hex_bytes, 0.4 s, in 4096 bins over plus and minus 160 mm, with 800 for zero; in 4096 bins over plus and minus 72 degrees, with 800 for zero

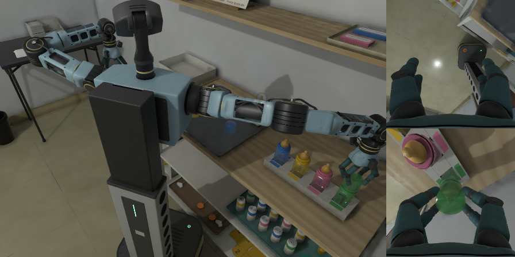R 579 727 625, 0 100 -7, 100 0 3, 37, tips 19 -26 130, 19 27 131, -19 27 131, -19 -28 130. L -391 603 1218, 0 100 0, 94 0 -34, 112, tips 19 66 131, 19 -66 131, -19 -66 131, -19 66 131. Base. Camera 893, 0 62 78, 100 0 0

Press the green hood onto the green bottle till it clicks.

81B8028367FF841800CDD8008008008008008008008008008008008008007FC801800800800000800800800800800800800800800800800800800800800
